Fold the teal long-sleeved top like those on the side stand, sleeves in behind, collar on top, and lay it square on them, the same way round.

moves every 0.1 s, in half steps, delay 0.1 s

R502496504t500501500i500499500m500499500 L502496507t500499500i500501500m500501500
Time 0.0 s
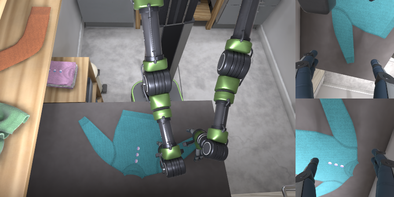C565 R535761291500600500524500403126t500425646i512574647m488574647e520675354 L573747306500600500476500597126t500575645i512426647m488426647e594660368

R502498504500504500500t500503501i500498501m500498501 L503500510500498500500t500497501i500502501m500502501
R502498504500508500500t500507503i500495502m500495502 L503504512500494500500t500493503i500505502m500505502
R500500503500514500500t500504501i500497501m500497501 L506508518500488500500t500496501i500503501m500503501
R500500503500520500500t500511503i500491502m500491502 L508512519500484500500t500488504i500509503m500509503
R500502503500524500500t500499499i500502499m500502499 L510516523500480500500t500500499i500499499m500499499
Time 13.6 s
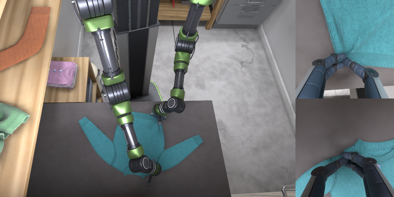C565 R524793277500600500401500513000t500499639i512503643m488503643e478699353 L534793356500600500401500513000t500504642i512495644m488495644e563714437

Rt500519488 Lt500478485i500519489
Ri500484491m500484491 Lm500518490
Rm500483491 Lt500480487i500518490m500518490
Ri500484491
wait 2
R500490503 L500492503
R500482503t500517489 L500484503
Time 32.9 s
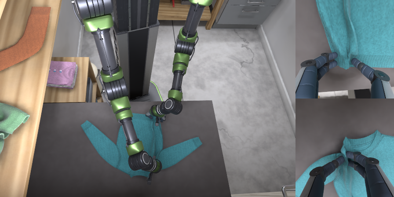C565 R523784280500600500401500513001t500492643i512510646m488510646e475704360 L530793354500600500401500513031t500524643i512475645m488476645e563714434

hold
Lt500493499i500505500m500505500
hold
Lt500492498i500505499m500504499
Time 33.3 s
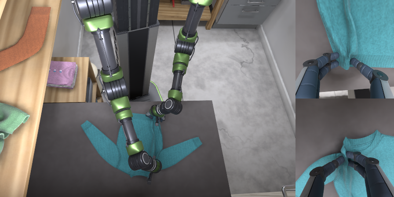C565 R523784280500600500401500513001t500492643i512510646m488510646e475704360 L530793354500600500401500513026t500522643i512479645m488479645e563714434

Lt500493499i500505499m500504499
Lt500494499i500505499m500504499
Lm500504500
Lt500496500i500504500m500504500
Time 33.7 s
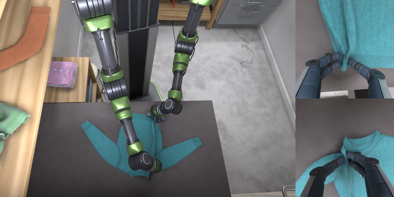C565 R523784280500600500401500513001t500492643i512510646m488510646e475704360 L530793355500600500401500513013t500515642i512484644m488484644e563714434

hold
Lt500496500i500503500m500503500
Lt500496499i500504499m500503499
Lm500504499
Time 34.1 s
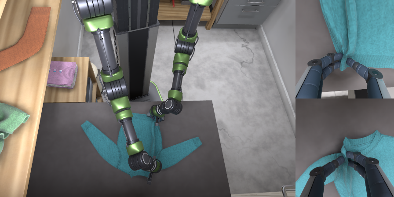C565 R523784280500600500401500513001t500492643i512510646m488510646e475704360 L530793355500600500401500513007t500511642i512487644m488488645e563714434

L500500503t500497499i500504499
Li500503500
Lt500497500
L500498503m500502500
Lm500503500
L500498503t500496499i500504499
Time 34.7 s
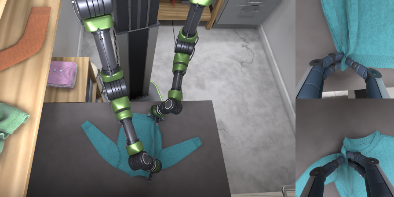C565 R523784280500600500401500513001t500492643i512510646m488510646e475704360 L530793355500600500401500513002t500509642i512490645m488490644e563714434

Lm500504499
Lt500495499
Li500504499m500504499
hold
Lt500495498i500505499m500505499
hold
Li500506498
Lt500494498m500505498
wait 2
L500496500
L502492501
L502484501
L500478503
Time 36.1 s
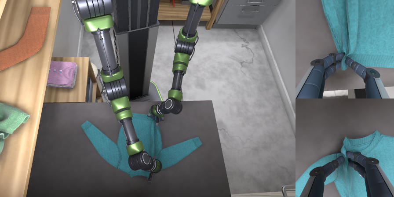C565 R523784280500600500401500513001t500492643i512510646m488510646e475704360 L530792355500600500401500513001t500509644i512490645m488491645e563714435

L499474502
L499470502i500506498
L499468502
L500466503t500494497
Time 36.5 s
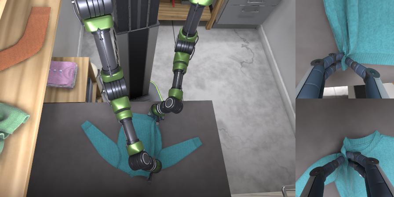C565 R523784280500600500401500513001t500492643i512510646m488510646e475704360 L530789355500600500401500513000t500508644i512491645m488491645e563714435

L500472503m500506498
hold
hold
hold
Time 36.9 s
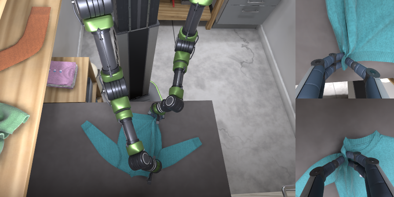C565 R523784280500600500401500513001t500492643i512510646m488510646e475704360 L530785355500600500401500513000t500508643i512491645m488491645e563714436

Lm500505498
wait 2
R500492503e501492498 L499492502e500494497
R500476503e501478498 L500478500e500480497
R499458502e501462498 L500458500e500462497
R499440502e500450500 L499440502e500450497
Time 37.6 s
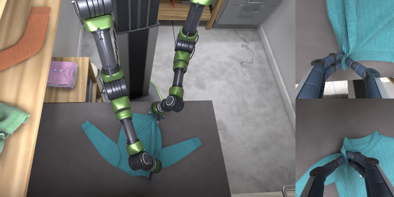C565 R523783280500600500401500513001t500492643i512510646m488510646e475702360 L530783355500600500401500513000t500509643i512491645m488492645e563712436

R499432502e500444500 L500432503e500444500
R500432503e500442500 L500434503e500442500
R500438503e501440498 L500440503e500442497
R500452503e503438492 L500452503e499442494
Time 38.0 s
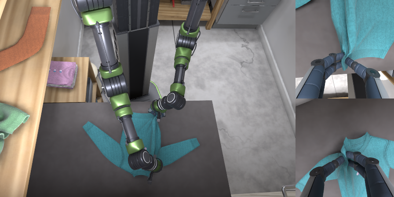C565 R523774280500600500401500513001t500492643i512510646m488510646e475695360 L530774355500600500401500513000t500508643i512491645m488492645e563705437

R502470501e503454492 Le499458494
hold
hold
R499496502
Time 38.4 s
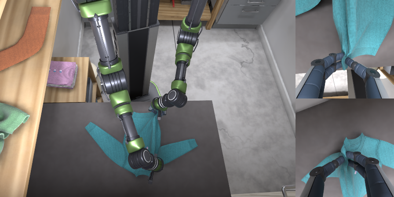C565 R523768280500600500401500513001t500492643i512510646m488510646e476688360 L530768355500600500401500513000t500508643i512491645m488492645e563698436

hold
hold
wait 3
R504490501500500497500 L504492501498500496500
R508484499499500492500 L510484500499500492500
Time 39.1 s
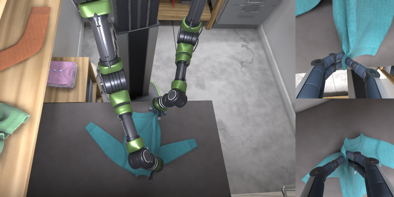C565 R523768280500600500401500513001t500492643i512510646m488510646e475688360 L530768355500600500401500513000t500508643i512491645m488492645e563698436

R511474499497500488500 L516476500498500486500
R514470498498500483500 L521470499498500480500
R518462496498500480500 L525464497497500478500
R521458496497502478500t500507497 L530458498497502475500
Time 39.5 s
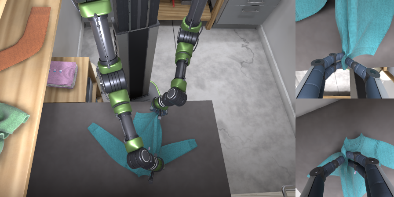C565 R525764279508600499401508513001t500492643i512510646m488510646e474688361 L534764354509600499401509513000t500508643i512491645m488492645e563698437

R525452494496502476500 L534452496497502472500
R528448494495502473500 L539448495496502469500
R531442494494502472500 L545442495493502467500
R533436493495502471500 L551438494493502464500
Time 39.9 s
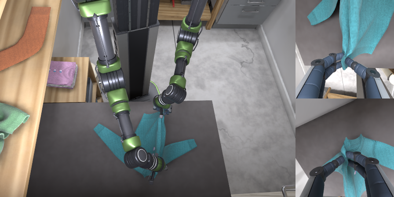C565 R530756278521598497403521514001t500492643i512510645m488510646e473689363 L540756353524597497404525514000t500508643i512491646m488492645e563698437

R538430494495504468500 L557432492493504461500
R541426494494506465500 L561426490493504461500
R541422494493508461500 L567422489492506458500
R541420494493510461500 L571420487492510458500
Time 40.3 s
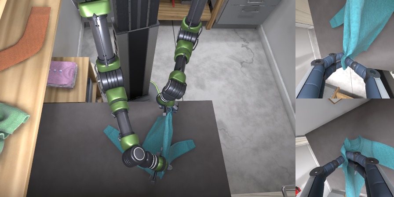C565 R535747277536593494408536515001t500492643i512510645m488510645e472690364 L548747352541591493410542515000t500508643i512491646m488492645e563698437

R543418493491512460500 L574418487491512457500t500494498
R545416495490512461500 L577416487491514457500
R547416496491514463500 L577416487489514459500
R547416496491514463500 L578418488491514460500
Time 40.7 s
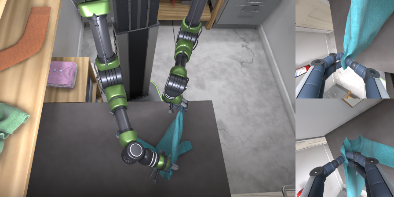C565 R543734275554583487419555518001t500492644i512510645m488510645e471692368 L560734349559579485423561518000t500508643i512491646m488491646e563698436

R548416494492514465500 L580418486490512461500
R549418496490512467500 L581420488491512463500
R552420495491512470500 L582420486490510464500
R553420494489512471500 L582422486490510467500
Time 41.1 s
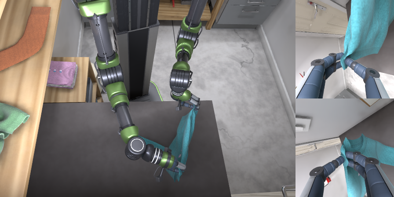C565 R550721274567572479431570521001t500492643i512509645m488510645e471693370 L573721346573565477438576519000t500508643i512490646m488491646e563698436

R553422494491512473500 L581422485489510469500
R556422493490510474500 L581422485489510471500
R558422495490510474500 L581422485489510471500
R559422493490510474500 L582424486489510471500
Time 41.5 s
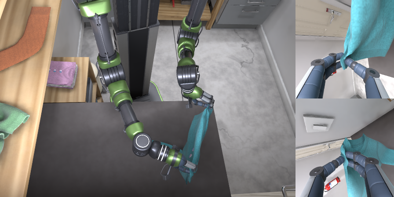C565 R560708273575559471445581521001t500492643i512509645m488510645e473693371 L588708343581549469454587517000t500508643i512490646m488491646e563698437

R561422494490510477500 L584426484488508473500
R562424493490510477500 L584426484488508473500
R563424494490508480500 L584426484488508473500t500494498
R565426492490508480500 L584424484489508476500
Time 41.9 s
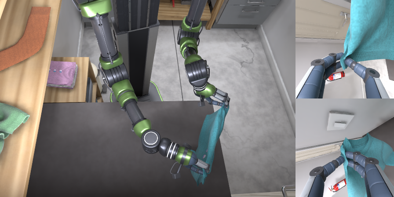C565 R569697271580549465455587519001t500492643i512509645m488510645e475692371 L599698341585537463466593515000t500508643i512490646m488491646e563698437

R566426494491508483500 L586426484490508477500m500506498
R567426492492508484500 L586426484490508480500i500507498
R570426492493506487500 L586428484490506480500
R569426490494506488500 L585428486491506483500
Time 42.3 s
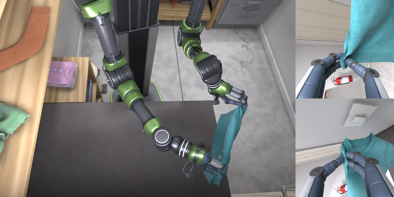C565 R580686269582540460464592517001t500492643i512509645m488510645e480690368 L613686338587525457477597511000t500507643i512490646m488491646e563698435

R569430490495504491500 L582430486492504484500t500493497m500507497
R567434492496504492500 L578434485494504485500i500507497
R566438491496504492500 L572440486494502488500
R562442493 L568444488494502488500
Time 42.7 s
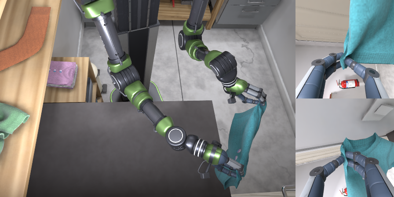C565 R591675268583534457469594516001t500492643i512509645m488509645e486687364 L626675335588516454486599508000t500507643i512491646m488491646e565698430

R556448493498504496500 L561450490495502491500
R552452492498502496500 L556454491495502491500
R546458493 L550460491
R541462494 L545462492497502495500
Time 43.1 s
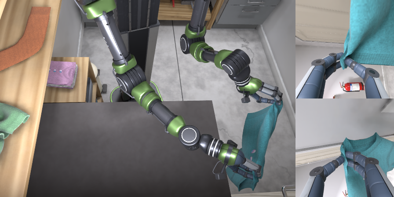C565 R600667266584532455472595515001t500492643i512509645m488509645e493682360 L636668333588510453491599505000t500507643i512491646m488491646e567697424

R534468496498502499500 L538468494497502495500
R528472497 L531472496
R518480499 L520482498
hold
